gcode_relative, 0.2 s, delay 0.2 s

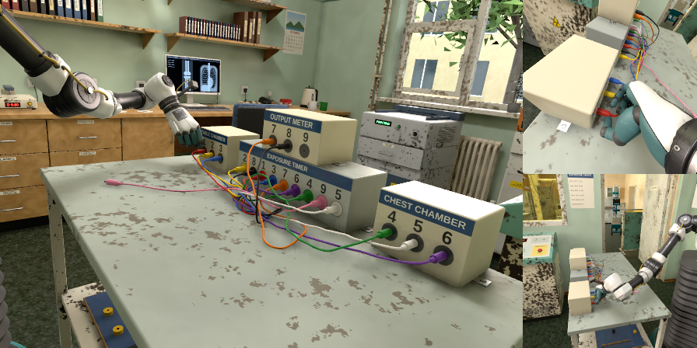R 483 -543 857, 29 -25 -92, -76 -65 -7, 10, tips 18 29 106, 17 65 107, 6 43 74, -10 40 66, -22 39 60. Base. Camera -635 -817 1109, 96 5 -27, 8 -99 8

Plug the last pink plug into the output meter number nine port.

G91 G1 X-11.2 Y30.5 Z1.9 A-0.3 B0.0 C14.0 S11.0
